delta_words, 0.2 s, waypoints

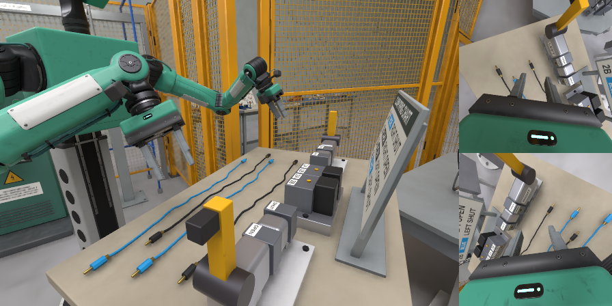R -116 153 407, 41 85 -33, -91 36 -20, 55. L 204 135 910, 49 87 1, 37 -20 -91, 40. Camera 352, -2 30 95, 100 5 0

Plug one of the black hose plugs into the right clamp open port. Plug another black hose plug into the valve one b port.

R right 5 down 15 near 5 cw 9 tipleft 4 close 8 L right 17 down 26 near 11 tipaway 2 ccw 8 tipleft 4
